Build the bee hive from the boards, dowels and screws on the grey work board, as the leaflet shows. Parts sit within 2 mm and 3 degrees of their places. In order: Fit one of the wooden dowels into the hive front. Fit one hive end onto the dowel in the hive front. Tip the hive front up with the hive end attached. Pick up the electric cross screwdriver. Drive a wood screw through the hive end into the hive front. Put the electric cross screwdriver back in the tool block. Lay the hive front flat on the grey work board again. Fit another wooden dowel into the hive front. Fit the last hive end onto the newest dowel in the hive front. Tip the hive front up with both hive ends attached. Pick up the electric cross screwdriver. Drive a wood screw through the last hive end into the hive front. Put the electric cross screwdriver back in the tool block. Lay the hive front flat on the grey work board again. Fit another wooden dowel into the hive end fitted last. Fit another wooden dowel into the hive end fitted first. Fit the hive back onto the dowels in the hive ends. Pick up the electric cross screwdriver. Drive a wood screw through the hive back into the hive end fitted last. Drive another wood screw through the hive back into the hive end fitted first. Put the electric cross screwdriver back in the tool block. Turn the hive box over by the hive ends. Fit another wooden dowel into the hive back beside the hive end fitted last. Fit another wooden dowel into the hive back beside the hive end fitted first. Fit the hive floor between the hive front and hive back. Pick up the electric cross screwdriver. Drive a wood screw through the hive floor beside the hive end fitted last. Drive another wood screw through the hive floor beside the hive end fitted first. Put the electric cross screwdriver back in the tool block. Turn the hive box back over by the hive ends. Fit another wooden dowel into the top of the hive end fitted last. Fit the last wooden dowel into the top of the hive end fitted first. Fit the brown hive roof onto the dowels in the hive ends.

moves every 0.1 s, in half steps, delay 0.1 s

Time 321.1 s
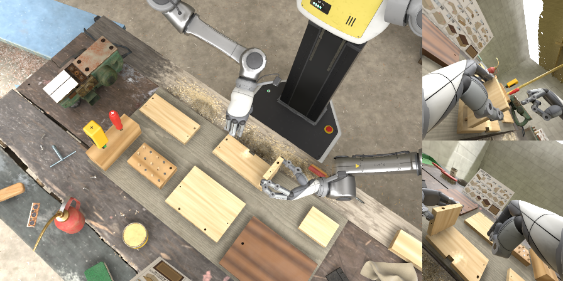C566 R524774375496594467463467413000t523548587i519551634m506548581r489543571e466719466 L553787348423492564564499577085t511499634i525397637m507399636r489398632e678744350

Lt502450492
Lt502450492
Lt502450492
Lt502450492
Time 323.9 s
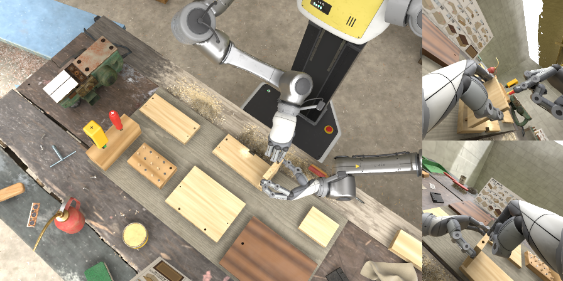C566 R554772353496594466463467413000t523548587i519551634m506548581r489543571e489703425 L553787348423491564564499577085t511498634i525397637m507399636r489398631e677744349

Lt502450492r499508501
Lt502450492
L500498502500500500500t502450492
Lt502450492
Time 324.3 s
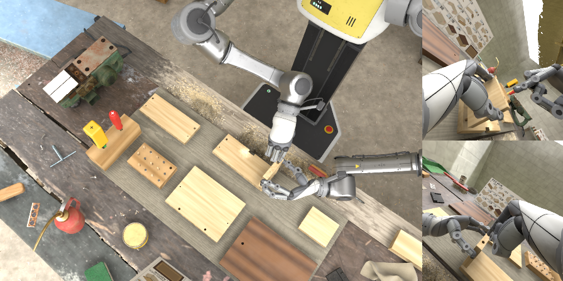C566 R554772353496594466463467413000t523548587i519551634m506548581r489543571e489703425 L553787348423491564564499577085t511498634i524397637m507399636r489398632e677744349

Lt502450492r500507500
Lt502450492
L501498504t502450492
Lt502450492i499517502r500508501
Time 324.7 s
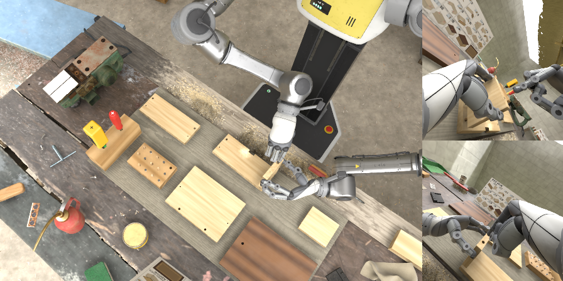C566 R554772353496594466463467413000t523548587i519551634m506548581r489543571e489704425 L553787348423491564564499577085t511498634i524397637m507399636r489398631e677744349

Lt502450492
Lt502450492
Lt502450492r500507500
Lt502450492
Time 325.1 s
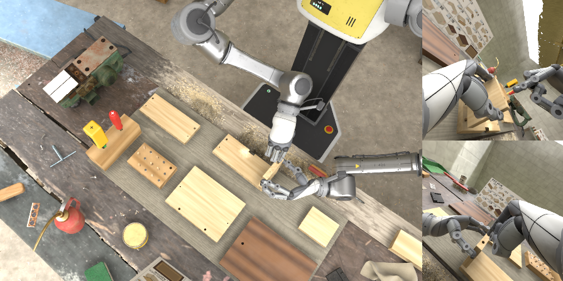C566 R554772353496594466463467413000t523548587i519551634m506548581r489543571e489703425 L553787348423491564564499577085t511498634i524397637m507399636r489398632e677744349

Lt502450492
Lt502450492r500508501
Lt501452493i499515502m500515499
Lt500477500i500507502m500507500r500504500
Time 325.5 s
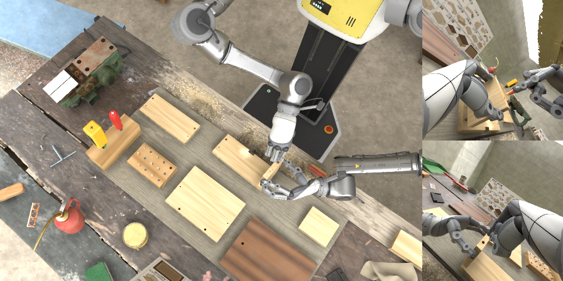C566 R554772353496594466463467413000t523548587i519551634m506548581r489543571e489704425 L553787348423491564564499577085t511498634i524397637m507399636r489398632e677744349

Lt500501500i500499500m500500501r500500499
Lm500499500r500499500
Lr500499500
Lt500499500m500499499r500499500
